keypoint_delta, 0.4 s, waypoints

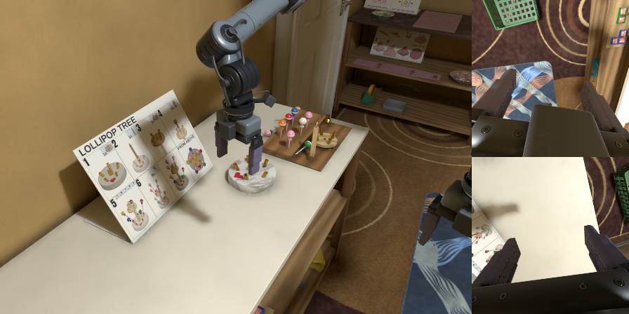R 7 529 750, -1 100 0, 73 0 -68, 92. L 376 505 444, 0 100 0, -68 0 73, 94. Base. Camera 814, 0 57 82, 100 -1 0

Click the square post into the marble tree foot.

R557514586534500443467499557 L500501501 B500500500
